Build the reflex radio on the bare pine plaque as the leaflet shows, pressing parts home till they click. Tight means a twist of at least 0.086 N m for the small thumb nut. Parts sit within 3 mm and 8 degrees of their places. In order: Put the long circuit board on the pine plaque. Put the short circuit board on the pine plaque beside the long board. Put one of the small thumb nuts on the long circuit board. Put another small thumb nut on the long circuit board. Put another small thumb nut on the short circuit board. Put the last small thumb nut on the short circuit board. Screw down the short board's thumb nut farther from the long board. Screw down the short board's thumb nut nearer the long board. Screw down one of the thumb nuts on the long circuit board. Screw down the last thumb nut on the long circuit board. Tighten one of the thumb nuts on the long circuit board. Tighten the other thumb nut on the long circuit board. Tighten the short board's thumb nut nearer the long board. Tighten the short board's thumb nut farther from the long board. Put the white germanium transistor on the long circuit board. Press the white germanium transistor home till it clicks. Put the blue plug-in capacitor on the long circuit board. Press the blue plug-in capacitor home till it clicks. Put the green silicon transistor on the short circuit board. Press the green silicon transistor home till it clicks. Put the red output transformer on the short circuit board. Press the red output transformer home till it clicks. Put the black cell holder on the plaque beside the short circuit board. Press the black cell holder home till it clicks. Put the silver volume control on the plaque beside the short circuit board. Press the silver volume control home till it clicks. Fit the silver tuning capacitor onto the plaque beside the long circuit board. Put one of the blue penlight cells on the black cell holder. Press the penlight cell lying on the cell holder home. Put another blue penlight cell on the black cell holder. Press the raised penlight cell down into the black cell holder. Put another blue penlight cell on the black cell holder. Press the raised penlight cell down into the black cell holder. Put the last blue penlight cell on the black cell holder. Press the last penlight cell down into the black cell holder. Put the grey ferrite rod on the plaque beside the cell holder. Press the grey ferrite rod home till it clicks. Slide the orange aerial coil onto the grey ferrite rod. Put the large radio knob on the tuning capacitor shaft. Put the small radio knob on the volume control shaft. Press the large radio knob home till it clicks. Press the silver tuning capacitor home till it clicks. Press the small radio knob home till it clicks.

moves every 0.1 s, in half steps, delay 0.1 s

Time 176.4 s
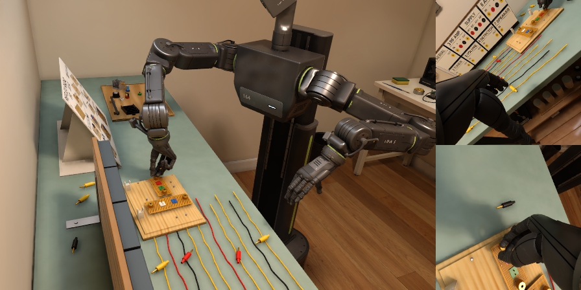C530 R465662483474589463552545572003t513531605i520547605m506548605r492534555l482533550e463588549 L570645443500600500593500536081t513510603i518411604m503410605r489410602l476412586e659613482

R498506501500628500500
R498506501500648500500i501502501m500501501
R498504501500656500500i501503502
R498504501500658500500m500502502
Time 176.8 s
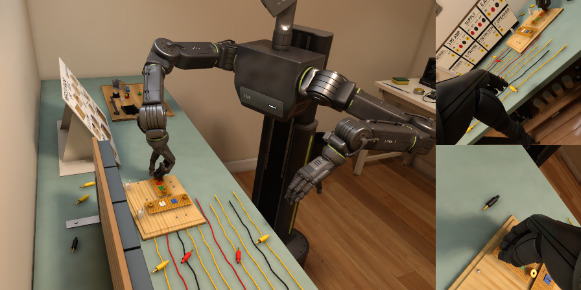C530 R465662483457589486585545527002t513531605i519545604m505546604r492534555l482533550e462588550 L571645443500600500593500536081t513510603i518411604m503410605r489410602l476412586e659613482

R496504502500658500500i501504502
R496504502500658500500i501505502
R497504504500658500500i501506502m500503502
R497506504500660500500i501507502
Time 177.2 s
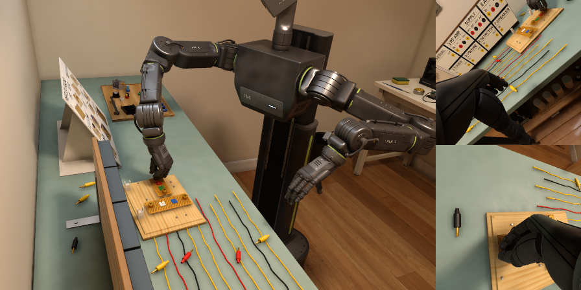C530 R465662484458589519581546463001t513531605i519545605m505546605r492534555l482533550e461587551 L571645443500600500593500536081t513510603i518411604m503410605r489410602l476412586e659613482

R498506505498660501500i502507502e494480514
R498506505498660501500m500503502e491488518
R498506505497658499500i502508502m500504502e490494516
R498506505497658499500
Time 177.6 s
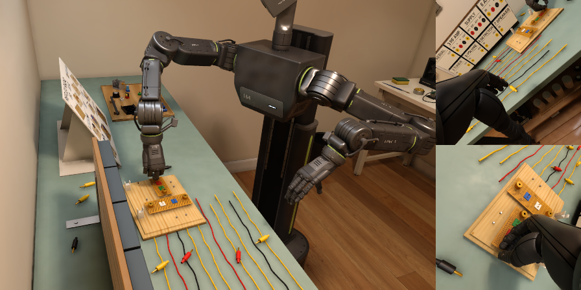C530 R465662485486589544525546415002t513531605i519545605m505547605r492534555l482533550e460583553 L571645443500600500593500536081t513510603i518411604m503410605r489410602l476412586e659613482

R498506505500658500500i502509502e496496506
R500506504500660500500
R500506504500660500500i502509502e499506498
R500506504498660501500
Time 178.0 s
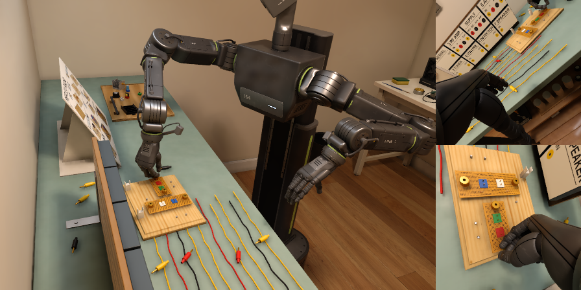C530 R466662485528589537446546430002t513531605i520546605m505547605r492534555l482533550e460581555 L570645443500600500593500536081t513510603i518411604m503410605r489410602l476412586e659613482

R502506504498658501500i502509502m500504501
R502504504501650502500
R501496502501612502500i502509503
R499488503500566500500i502509503m500504502
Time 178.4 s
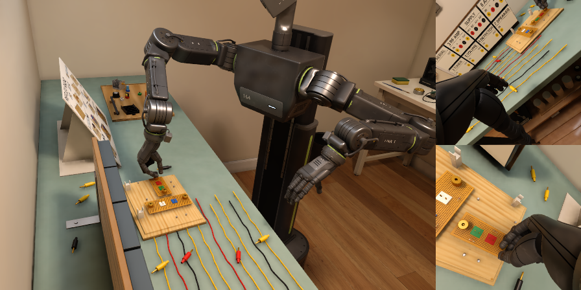C530 R467662484545589508412546484003t513531605i520547605m505548605r492534555l482533550e461581554 L570645443500600500593500536081t513510603i518411604m503410605r489410602l476412586e659613482

R498488501
Rm500499500
Rm500497499
R499496503500502500500i500502500
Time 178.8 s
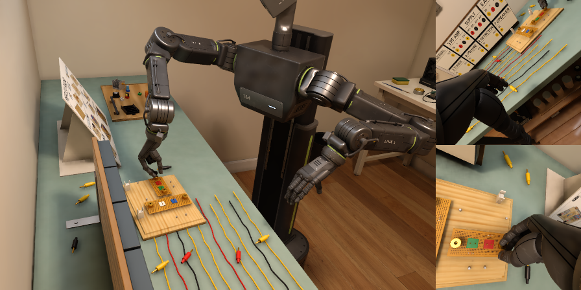C530 R467661484545589496411545509008t513531605i521553607m505551607r492534555l482533550e461580553 L570645443500600500593500536081t513510603i518411604m503410605r489410602l476412586e659613482

Ri500500499m500498499
Ri500498499
R501496502i499495499
R501476502i499495499e504484500
R501452502i499496499e505470506
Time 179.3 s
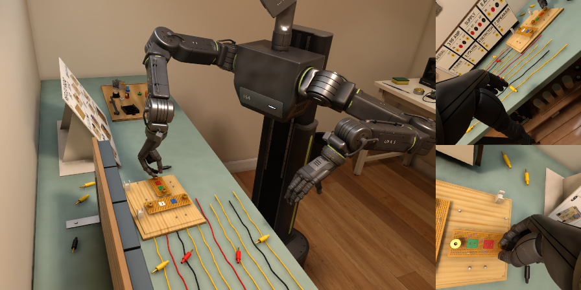C530 R467660484545589496412545510006t513531605i521552606m505548605r492534555l482533550e461580553 L570645443500600500593500536081t513510603i518411604m503410605r489410602l476412586e659613482

R500436504
R500434504
R500452504
R501472502
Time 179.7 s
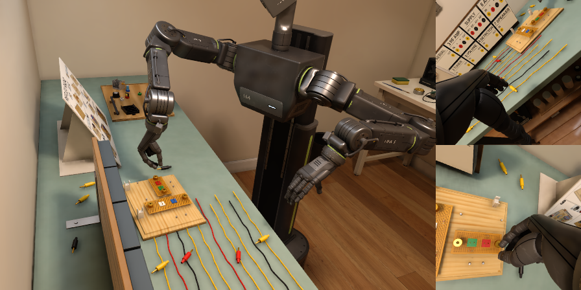C530 R467652484545589495411545510004t513531605i520548605m505548605r492534555l482533550e462575555 L570645443500600500593500536081t513510603i518411604m503410605r489410602l476412586e659613482

R501488502
hold
hold
hold
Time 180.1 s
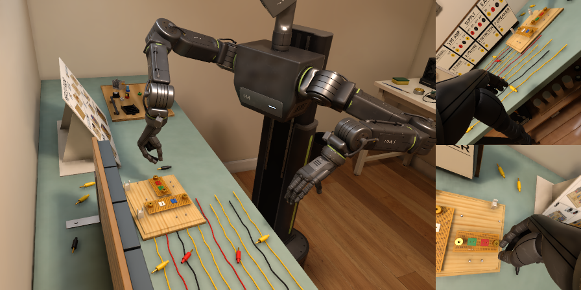C530 R467649484545589496412545510004t513531605i520548605m505548605r492534555l482533550e462573555 L570645443500600500593500536081t513510603i518411604m503410605r489410602l476412586e659613482

B502503500
B506512500
B512524500
B517537499
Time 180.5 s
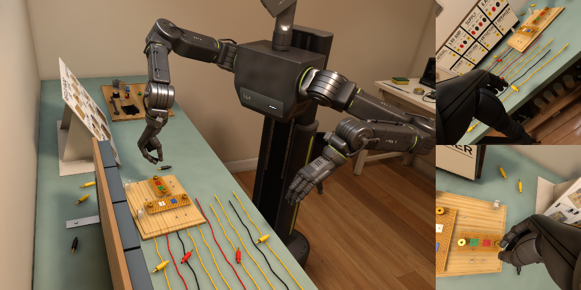C530 R467649482545589495412546510004t513531605i520548605m505548605r492534555l482533550e463573553 L571644441500600499593500536081t513510603i518411604m503410605r489410602l476412586e659613480

B522547499
B525553499
B527556499
B527556499
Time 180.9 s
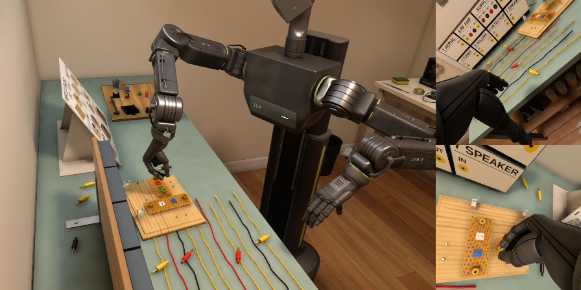C530 R476649460545589495412545511004t513531605i520548605m505548605r492534555l482533550e470574535 L579645419500600500593500536081t513510603i518411604m503410605r489410602l476412586e666613460

B526552499
B522545500
B517536500
B512525500
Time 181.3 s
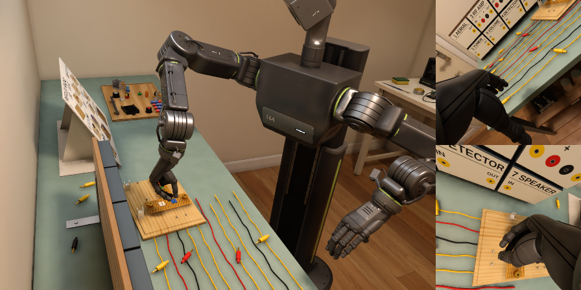C530 R483649437545589496412545511004t513531605i520548605m505548605r492534555l482533550e478573512 L587645396500600500594500535081t513510603i518411604m503410605r489410602l476412586e674613437

B506512500
hold
hold
hold
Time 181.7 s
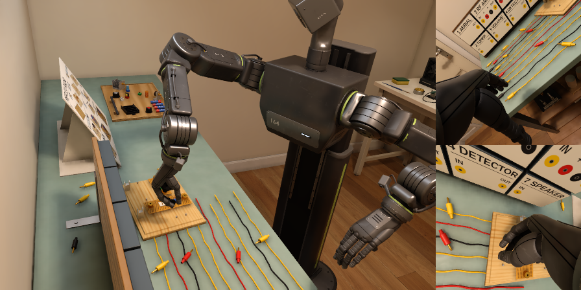C530 R485649433545589495412545511004t513531605i520548605m505548605r492534555l482533550e480573505 L588645392500600500594500535081t513510603i518411604m503410605r489410602l476412586e677613430

hold
hold
hold
hold
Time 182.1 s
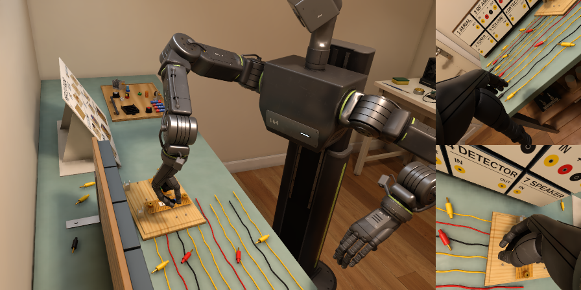C530 R485649433545589495412545511004t513531605i520548605m505548605r492534555l482533550e481574505 L589645392500600500594500535081t513510603i518411604m503410605r489410602l476412586e677613430

hold
hold
hold
R498492505500482500500
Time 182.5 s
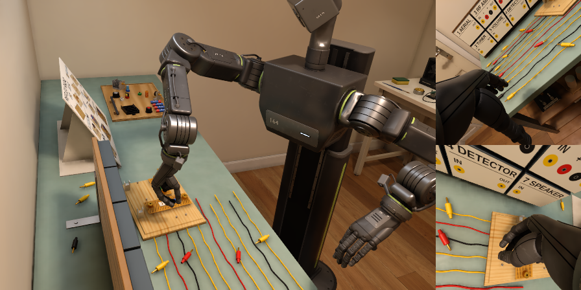C530 R485649433545589495412545511004t513531605i520548605m505548605r492534555l482533550e480573505 L588645392500600500594500535081t513510603i518411604m503410605r489410602l476412586e677613430

R496486511498462501500
R495486516498440501500
R494492519497424499500
R494498519497414499500e480508528
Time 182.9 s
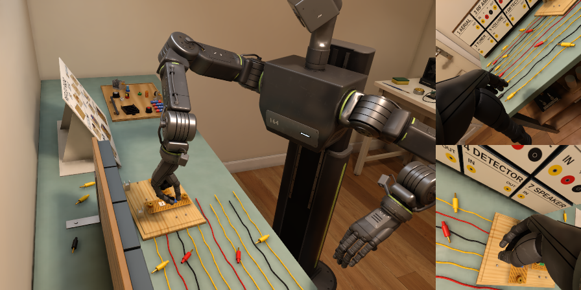C530 R484647435545589504411545492004t513531605i520548605m505548605r492534555l482533550e479573507 L588645392500600500594500535081t513510603i518411604m503410605r489410602l476412586e677613430

R494502521497408499500
R494504521498408501500
R495506522498408501500
R495506522498408501500
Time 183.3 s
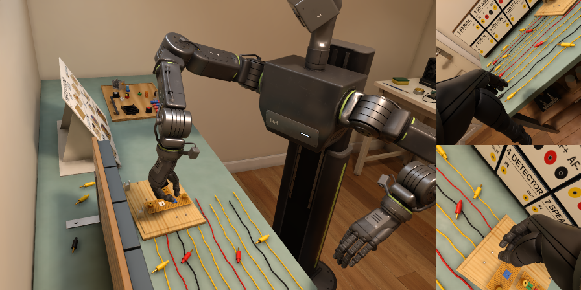C530 R483648439536589526429545446004t513531605i520548605m505548605r492534555l482533550e475576512 L588645392500600500594500535081t513510603i518411604m503410605r489410602l476412586e677613430

R495506522498406501500e483518524
R496506524498406501500
R498504523498406501500
R498506523498408501500
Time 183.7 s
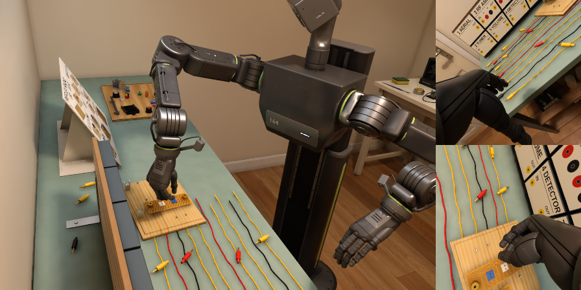C530 R482649442521590539459544420004t513531605i520548605m505548605r492534555l482533550e473578515 L588645392500600500594500535081t513510603i518411604m503410605r489410602l476412586e677613430

R498506523497408499500
R497506526497408499500e487524515
R498506528500406500500e490518516
R496504529498406501500
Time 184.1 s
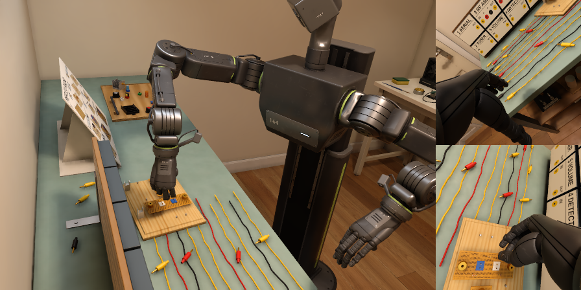C530 R481650445500590543503543410004t513531605i520548605m505548605r492534555l482533550e470582519 L588645392500600500594500535081t513510603i518411604m503410605r489410602l476412586e677613430

R498504528498406501500
R498506528498406501500
R496506529500408500500
R496506529500408500500e495516507
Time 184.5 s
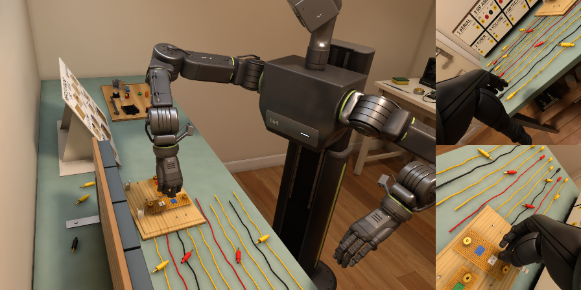C530 R480651450476590536551543425004t513531605i520548605m505548605r492534555l482533550e468586522 L588645392500600500594500535081t513510603i518411604m503410605r489410602l476412586e677613430

R496506529500408500500e495512509
R494506529499406503500e497500508
R495506531498406501500e498496505
R494506529499406503500e501484506
